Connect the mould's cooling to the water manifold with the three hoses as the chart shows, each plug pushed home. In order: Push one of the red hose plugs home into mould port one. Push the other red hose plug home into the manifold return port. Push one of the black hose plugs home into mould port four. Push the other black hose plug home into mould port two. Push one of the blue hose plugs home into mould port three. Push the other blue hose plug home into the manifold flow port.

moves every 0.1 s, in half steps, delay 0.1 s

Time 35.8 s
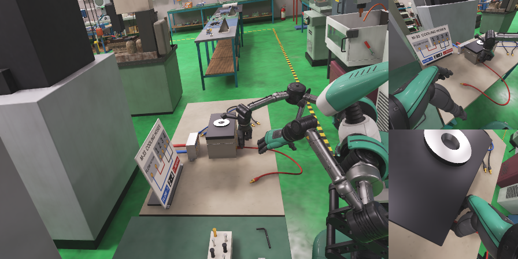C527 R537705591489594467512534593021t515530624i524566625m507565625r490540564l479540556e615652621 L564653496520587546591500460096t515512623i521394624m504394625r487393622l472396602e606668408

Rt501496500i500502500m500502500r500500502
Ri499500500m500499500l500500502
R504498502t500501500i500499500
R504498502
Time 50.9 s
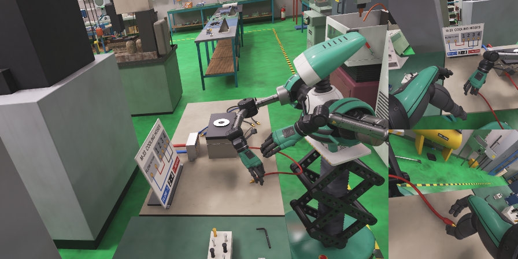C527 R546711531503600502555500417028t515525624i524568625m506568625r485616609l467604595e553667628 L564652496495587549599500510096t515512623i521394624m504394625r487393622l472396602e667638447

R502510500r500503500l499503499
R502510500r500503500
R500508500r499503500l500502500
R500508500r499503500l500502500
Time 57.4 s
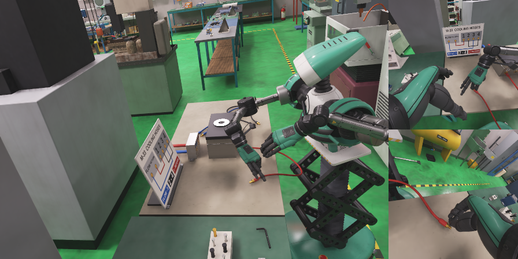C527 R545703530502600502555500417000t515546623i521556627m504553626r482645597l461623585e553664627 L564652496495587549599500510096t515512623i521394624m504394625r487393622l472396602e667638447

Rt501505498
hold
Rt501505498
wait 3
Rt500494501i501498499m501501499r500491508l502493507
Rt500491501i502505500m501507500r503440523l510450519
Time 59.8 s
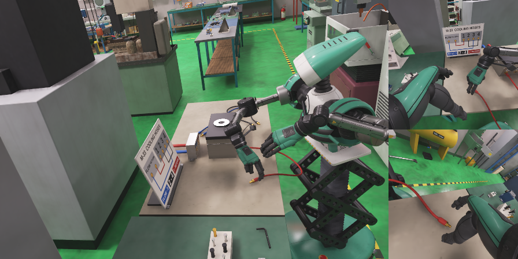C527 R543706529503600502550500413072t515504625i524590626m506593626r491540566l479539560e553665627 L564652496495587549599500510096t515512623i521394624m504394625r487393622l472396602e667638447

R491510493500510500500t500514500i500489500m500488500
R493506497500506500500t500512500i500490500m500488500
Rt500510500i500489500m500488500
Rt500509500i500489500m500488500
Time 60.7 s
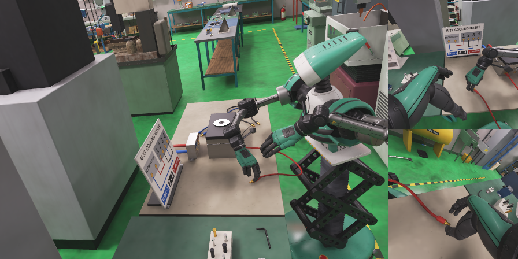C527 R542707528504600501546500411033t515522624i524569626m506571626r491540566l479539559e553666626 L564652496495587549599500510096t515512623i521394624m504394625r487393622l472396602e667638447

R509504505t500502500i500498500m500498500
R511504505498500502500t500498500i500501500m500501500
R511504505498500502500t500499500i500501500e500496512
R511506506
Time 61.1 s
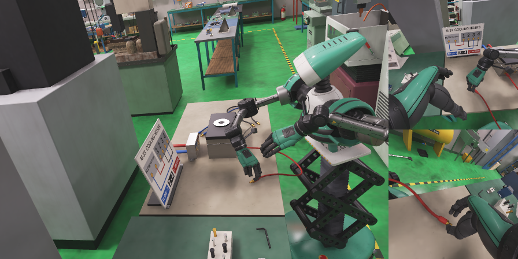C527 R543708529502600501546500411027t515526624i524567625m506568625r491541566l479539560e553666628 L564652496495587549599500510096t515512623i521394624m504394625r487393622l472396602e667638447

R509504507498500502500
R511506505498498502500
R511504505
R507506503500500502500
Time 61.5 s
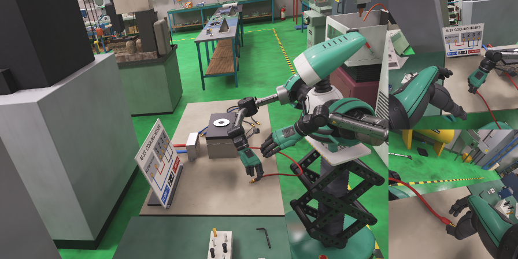C527 R546709530500600500546500411028t515525624i524568625m506569625r491541566l479539560e554666631 L564652496495587549599500510096t515512623i521394624m504394625r487393622l472396602e667638447

R502508502
R500510500
R500512500
R500510500
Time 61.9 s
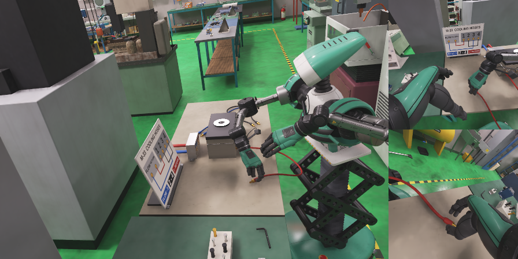C527 R546711530500600500546500411028t515525624i524568625m506569625r491541566l479539560e554667631 L564652496495587549599500510096t515512623i521394624m504394625r487393622l472396602e667638447

R500510502
R500510500
R500510500
R500510500
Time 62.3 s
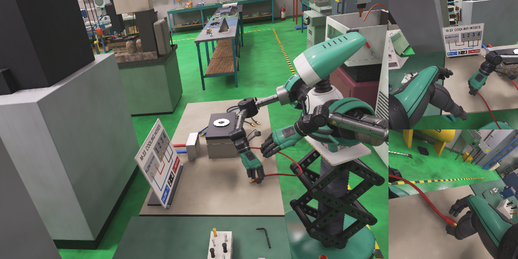C527 R546714530500600500546500411028t515525624i524568625m506569625r491541566l479539560e554668631 L564652496495587549599500510096t515512623i521394624m504394625r487393622l472396602e667638447

R500510500
R500510500
R500500500
hold
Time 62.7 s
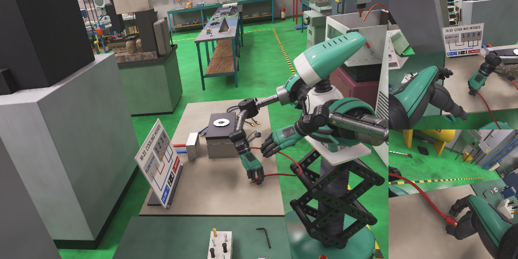C527 R546715530500600500546500411028t515525624i524568625m506569625r491541566l479539560e554669631 L565652496494587549599500510096t515512623i521394624m504394625r487393622l472396602e667638447

R500500500
hold
hold
hold
R500498502
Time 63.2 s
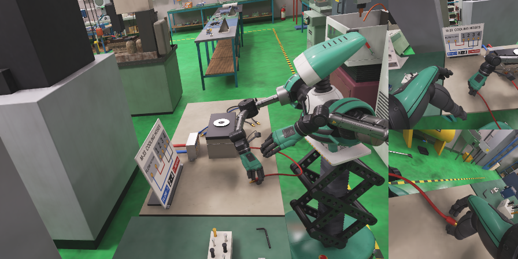C527 R546715530500600500546500411028t515525624i524568625m506569625r491541566l479539560e554669631 L564652496495587549599500510096t515512623i521394624m504394625r487393622l472396602e667638447

hold
R500498500
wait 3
Rt500505500i500495500m500496500
hold
Ri500495500m500496500
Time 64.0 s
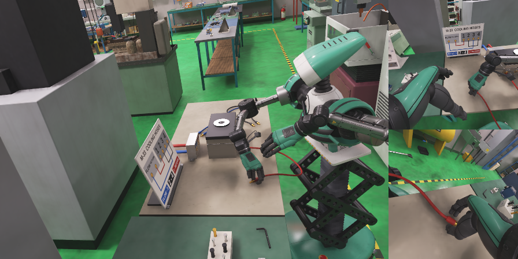C527 R546714530500600500546500411023t515528624i524566625m506567625r491541566l479539560e554669631 L564652496495587549599500510096t515512623i521394624m504394625r487393622l472396602e667638447

Rt500504500i500495500m500496500
Ri500495500m500496500
Rt500503500i500495500m500496500
Rt500499500i500499500m500495500
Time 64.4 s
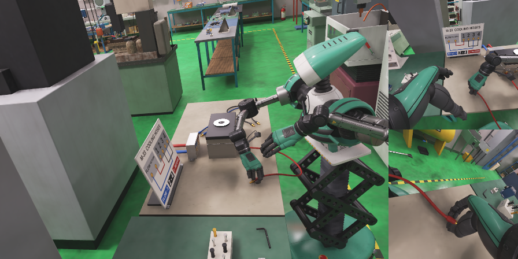C527 R546714530500600500546500411014t515531624i524560626m506561625r491541566l479539560e554669631 L564652496495587549599500510096t515512623i521394624m504394625r487393622l472396602e667638447

Rm500495500
Rt500505499i499496499m500499499
Rt501517495i499492497m500496497r499500498l500500498
Rt502525491i498488496m500492496r499500497l501500497
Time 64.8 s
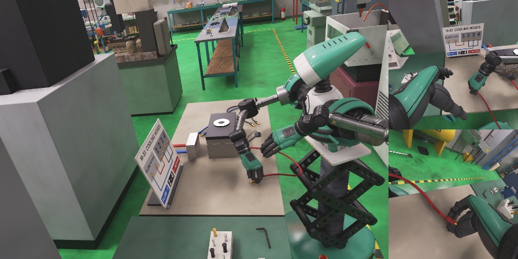C527 R546714530500600500546500411013t515531624i524558626m506559625r490541566l479539560e554669631 L564652496495587549599500510096t515512623i521394624m504394625r487393622l472396602e667638447

Rt503526490i498487495m499490495
Rm499489495r500500497l501501497
Rr500500497
R500496500l500500498
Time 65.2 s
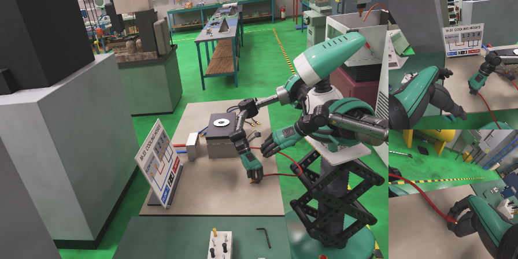C527 R546714530500600500546500411010t515534624i525558625m506559625r490541562l479540556e554669631 L564652496495587549599500510096t515512623i521394624m504394625r487393622l472396602e667638447

R500492500r500500497l500500498
R500488500
R502484500i497487495r500501497l500501498
R500486500
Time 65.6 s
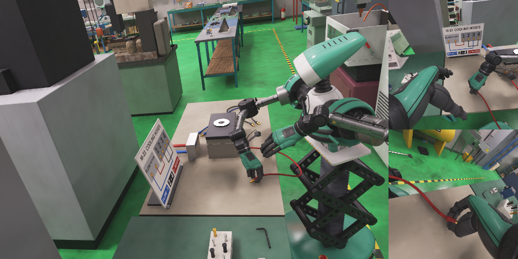C527 R546713530500600500546500411010t515534624i525558625m506559625r490540559l479540554e554668631 L564652496495587549599500510096t515512623i521394624m504394625r487393622l472396602e667638447

R500492500
Rt504524491r500501498l500501498
hold
hold
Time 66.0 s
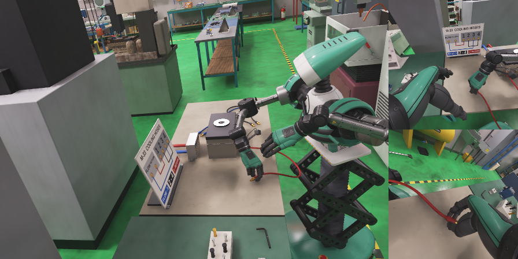C527 R546711530500600500546500411010t515533624i525558625m506559625r490542557l478541551e554668631 L564652496495587549599500510096t515512623i521394624m504394625r487393622l472396602e667638447

Rr500499505l501499504
hold
Rr499499505l500499504
Rr498500505l500499504
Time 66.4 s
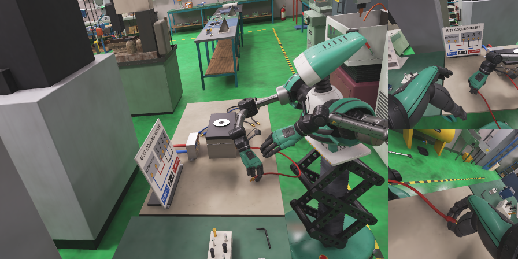C527 R546711530500600500546500411010t515534624i525558625m506559625r490541561l478540555e554668631 L564652496495587549599500510096t515512623i521394624m504394625r487393622l472396602e667638447

Rr498500505l500500504
Rr499500505l500500504
Rr500501505l500500505
Rr500501506l501500505
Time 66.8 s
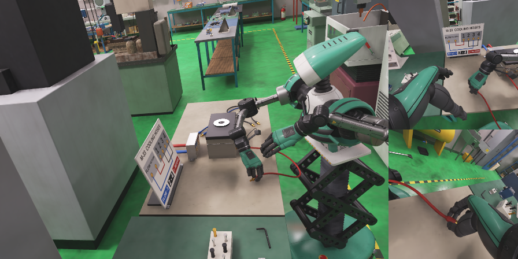C527 R546711530500600500546500411010t515534624i525558625m506559625r488541568l478540561e554668631 L564652496495587549599500510096t515512623i521394624m504394625r487393622l472396602e667638447

Rr500501506l501501505
Rr500501506l501501505
Rr500502506l501501505
Rr500502506l501502505
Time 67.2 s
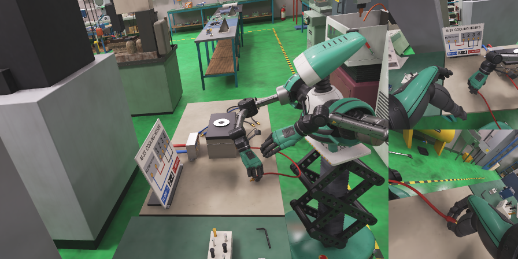C527 R546711530500600500546500411010t515534624i525558625m506559625r488542576l479541568e554668631 L564652496495587549599500510096t515512623i521394624m504394625r487393622l472396602e667638447

R498494500r500503506l501502505
R487472494r500503506l500502505
R472448490500502500500
R456438504500508500500
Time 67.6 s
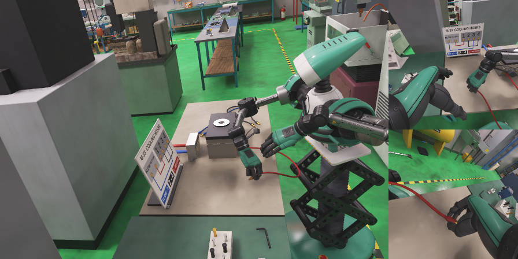C527 R543706529500600500546500411010t515534624i525558625m506559625r488546584l479543574e553665629 L564652496495587549599500510096t515512623i521394624m504394625r487393622l472396602e667638447

R445444524500518500500
R438458545500528500500
R438472560500532500500e504480554
R437478566500534500500e507482560
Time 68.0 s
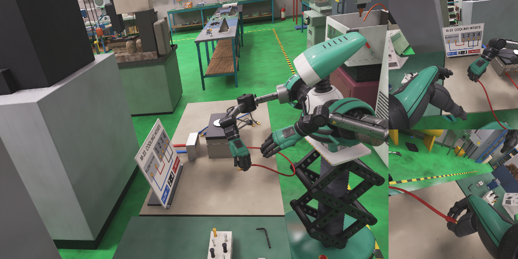C527 R531697537500600500529500404010t515534624i525558625m506559625r488546584l479543574e553661636 L564652496495587549599500510096t515512623i521394624m504394625r487393622l472396602e667638447

R437480566500536500500e510484555
R437480566500536500500e511488551
R434478564500534500500e511486545
R432482562498534500500
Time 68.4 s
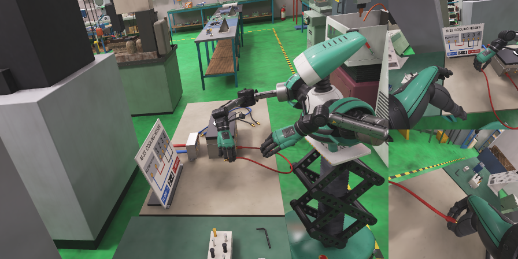C527 R517693551500600500504500400010t515534624i525558625m506559625r488546584l479543574e555658647 L564652496495587549599500510096t515512623i521394624m504394625r487393622l472396602e667638447

R427482557498534500500
R425486551496534501500
R422490546494534503500
R417494540492532503500
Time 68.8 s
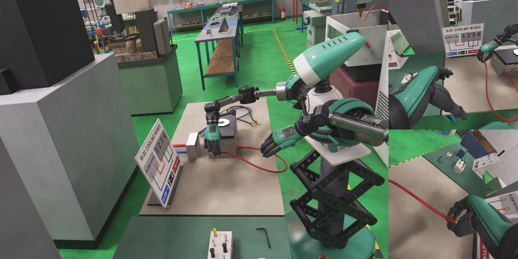C527 R501690562499600497479497402010t515534624i525558625m506559625r488546584l479543574e557657651 L564652496494587549599500511096t515512623i521394624m504394625r487393622l472396602e667638447

R414494537492530503500
R419496540490530503500e500494502
R429496551491528505500
R453496563491520505500
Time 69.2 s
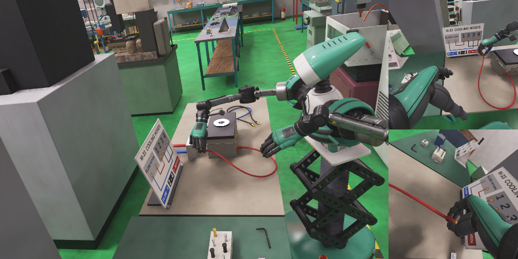C527 R484689571496599491458490410010t515534624i525558625m506559625r488546584l479543574e557656652 L564652496495587549599500510096t515512623i521394624m504394625r487393622l472396602e667638447

R476500568493514505500
R489500562495510505500
R495500547496506503500
R497498525
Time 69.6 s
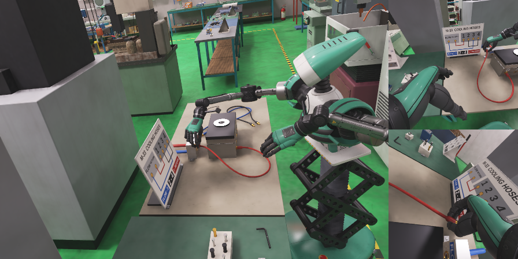C527 R480689583492599486452484414010t515534624i525558625m506559625r488546584l479543574e561658660 L564652496495587549599500510096t515512623i521394624m504394625r487393622l472396602e667638447

R499498508500502500500
hold
hold
Rr501495500l501496500
Rr500499502l500499502
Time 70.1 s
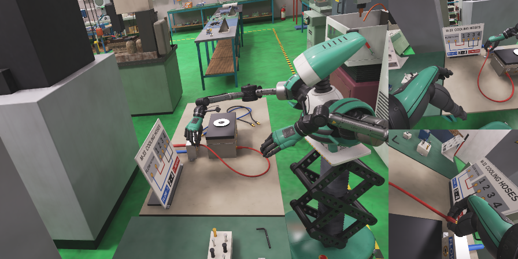C527 R480689584492599486451484414010t515534624i525558625m506559625r488546584l479543574e561658660 L564652496495587549599500510096t515512623i521394624m504394625r487393622l472396602e667638447

Rr500504506l498503505
Rr500504506l498503505
Rr500504506l499503505
Rr499505505l499504505
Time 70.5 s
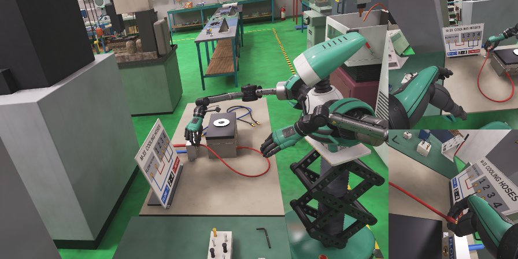C527 R480689584492599487451484414010t515534624i525558625m506559625r489547590l478544580e561658660 L564652496495587549599500510096t515512623i521394624m504394625r487393622l472396602e667638447

Rr500505505l499504505
Rr500506505l499504505
Rr500506505l500505504
Rr500506505l500505504
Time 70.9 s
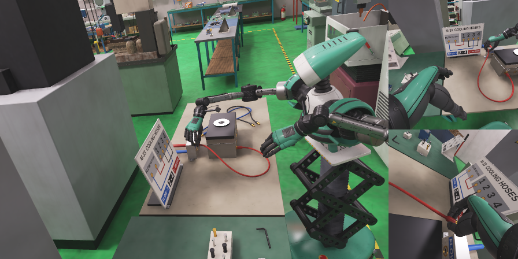C527 R480689584492599487451484414010t515534624i525558625m506559625r489554597l476549586e561658660 L564652496495587549599500510096t515512623i521394624m504394625r487393622l472396602e667638447

Rr499507505l500506504
Rr499507504l500506504
R500500502r499507504l499506503 L496500503
R502500516498498500500 L473508512504502501500
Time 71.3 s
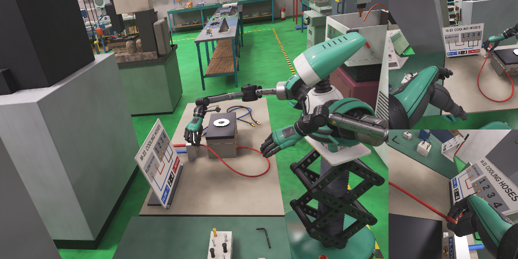C527 R480689584492599487451484414010t515533624i525558625m506559625r488563603l476557591e561658660 L564652496495587549599500511096t515512623i521394624m504394625r487393622l472396602e666638447

R505500532496496503500 L445516524510504503500
R506500540496496503500 L422522533514506502500
R504502542496494501500 L409524539514506502500
R506502542494494501500 L405526542517508504500
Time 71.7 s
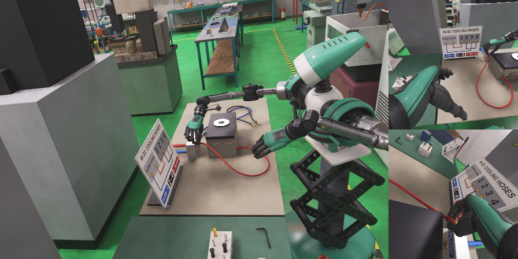C527 R481689591491598484454482413010t515534624i525558625m506559625r487566605l475559592e564659665 L552655502496583556600501507096t515512623i521394624m504394625r487393622l472396602e649644442

R506500542494496501500e520500525 L403526542517508504500
R506498544496496503500 L405526542517506506500
R506498544496494503500 L405526544517506506500
R508502543496494501500 L405528544517506504500
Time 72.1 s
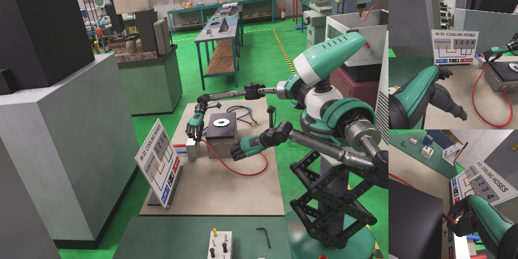C527 R482689599490598480457478412010t516533624i525558626m506559625r487566605l475559592e568660670 L532660511497575566600502501096t515512623i521394624m504394625r487393622l472396602e626654443

R506500544494494501500 L403528542517506504500e409540529
R506502544494494501500 L403528542517506504500
R506500544496496503500 L405526542515504506500
R508500541496496503500 L405528544515504506500
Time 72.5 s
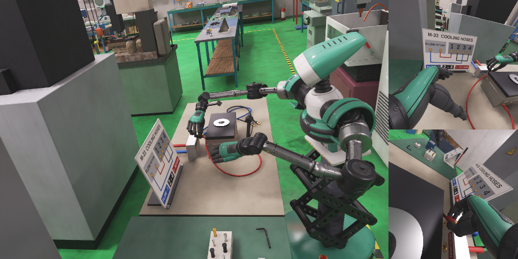C527 R483690608490597476461474412010t516533624i525558626m506558625r487566605l475559592e572661674 L511666520500566575600504496096t515512623i521394624m504394625r487393622l472396602e607663451

R508500541496494501500 L407528544515506506500
R505500538496494501500 L410536547515504504500
R505500532496496501500 L416544550512502502500
R505500518 L429552557508502503500
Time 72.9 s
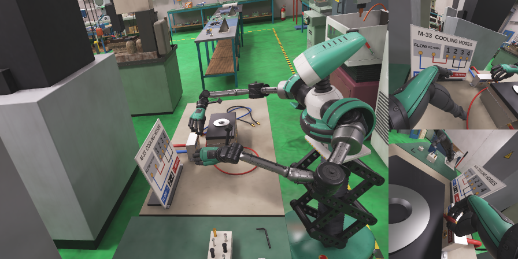C527 R484690616489596473464471411010t516533624i525558626m506558625r487566605l475559592e574662676 L492672530502558582599508492096t515512623i521394624m504394625r487393622l472396602e591670465

R503498506 L442556559
L455556553
L464550546e472508546
L473540538e479504537
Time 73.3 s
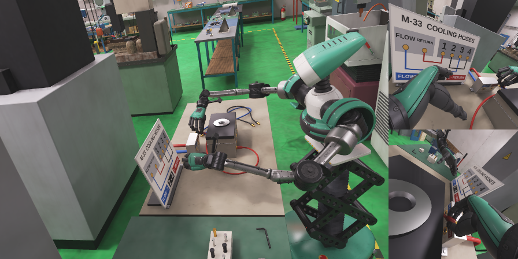C527 R484690618490596473464471411010t516533624i525558626m506558625r487566605l475559592e575662676 L480684541503555583599509491096t515512623i521394624m504394625r487393622l472396602e582674477

L480528529
L490518516
hold
hold
